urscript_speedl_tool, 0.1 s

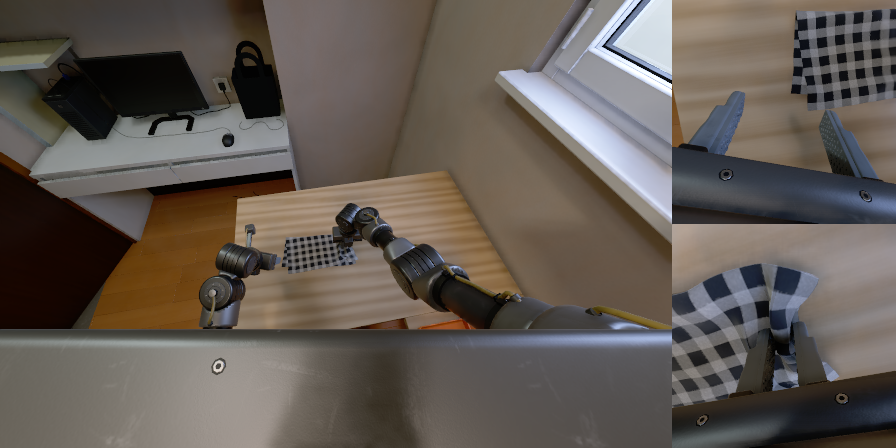R 41 831 414, -2 100 0, 100 2 8, 18. L -234 698 300, 3 91 42, 98 5 -17, 70. Base. Head 0 58. Camera 845, 0 85 53, 100 0 0

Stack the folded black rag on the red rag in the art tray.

speedl(in_tool([0.000, -0.010, 0.000, 0.00, 0.00, 0.00]), a=5) # right
rq_move(221) # right
speedl(in_tool([0.000, 0.000, 0.000, 0.00, 0.00, 0.00]), a=5) # left
rq_move(93) # left
set_base([0.000, 0.000, 0.00])
set_head([0.00, 0.00])
